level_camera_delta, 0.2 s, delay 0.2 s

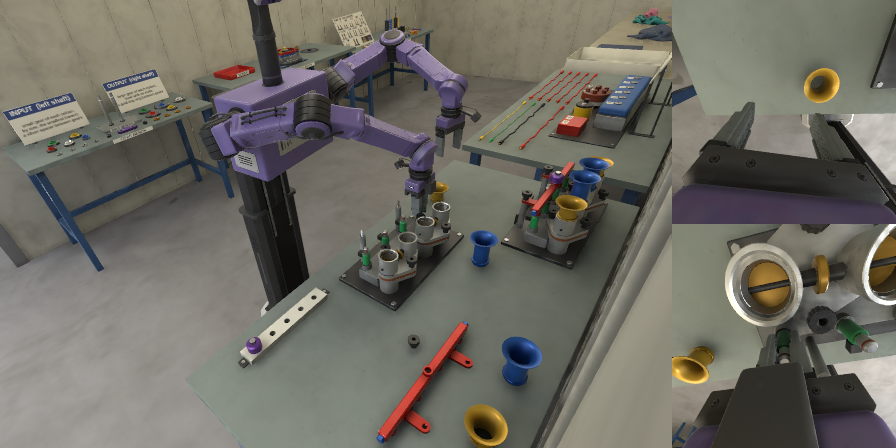R 195 694 992, 0 100 0, -67 0 -74, 20. L 338 612 1237, 0 100 0, -80 0 -60, 78. Base. Camera 781, -6 59 81, 100 10 0

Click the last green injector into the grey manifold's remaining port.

R500500500500500500512 L500500500 B500500500
